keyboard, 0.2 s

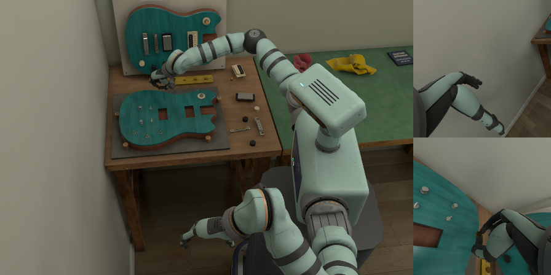R -170 1108 1201, 5 99 14, -93 -1 38, 4, tips 15 27 90, 15 50 92, 6 37 53. L 20 809 383, 0 100 0, 100 0 -6, 81, tips 13 10 103, 18 -89 104, 3 -90 105. Base. Camera 1223, 1 76 65, 100 -2 0

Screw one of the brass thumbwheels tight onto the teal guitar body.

R> a25 f11 s30 k1 e6 x4
